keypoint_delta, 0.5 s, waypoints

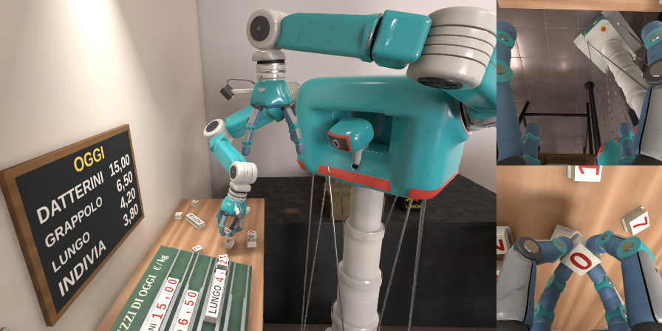R -89 501 844, -29 96 2, -79 -25 56, 22, tips 0 -17 123, 18 0 123, 0 19 123, -17 0 123. L 44 142 582, 0 100 0, -68 0 73, 126, tips 0 73 123, 73 0 123, 0 -73 123, -73 0 123. Base. Camera 573, -1 31 95, 100 4 0

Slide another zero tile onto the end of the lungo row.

R509511417477494522493496479t500507497i491500497m500490496r508500497 L500500500
